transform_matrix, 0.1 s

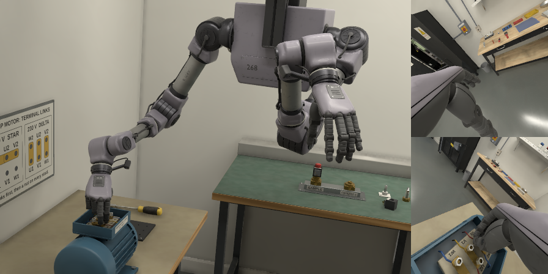R 406 -388 213, -1 0 -100, 86 51 -1, 0, tips 16 41 123, 21 52 124, 5 57 126, -12 41 57, -28 39 52. L 565 263 599, 0 0 -100, -80 -61 0, 96, tips 15 12 123, 26 -105 124, 5 -106 125, -16 -106 122, -40 -102 103. Base. Camera 1638 436 883, -89 -37 -26, -40 91 7
right matrix: -0.510 0.860 -0.011 0.406 0.860 0.510 0.005 -0.388 0.010 -0.007 -1.000 0.213; gripper: 0.000; thumb: 0.016 0.041 0.123; index: 0.021 0.052 0.124; middle: 0.005 0.057 0.126; ring: -0.012 0.041 0.057; little: -0.028 0.039 0.052
left matrix: 0.605 -0.796 0.001 0.565 -0.796 -0.605 -0.001 0.263 0.001 0.000 -1.000 0.599; gripper: 0.096; thumb: 0.015 0.012 0.123; index: 0.026 -0.105 0.124; middle: 0.005 -0.106 0.125; ring: -0.016 -0.106 0.122; little: -0.040 -0.102 0.103
base: 0.000 0.000 0.000

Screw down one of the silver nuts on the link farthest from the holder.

right matrix: -0.122 0.993 -0.006 0.407 0.993 0.122 -0.001 -0.388 -0.001 -0.006 -1.000 0.213; thumb: 0.016 0.056 0.117; index: 0.021 0.048 0.122; middle: 0.005 0.045 0.119; ring: -0.012 0.042 0.056; little: -0.027 0.040 0.051
left matrix: 0.605 -0.796 0.001 0.564 -0.796 -0.605 -0.001 0.263 0.001 -0.001 -1.000 0.599
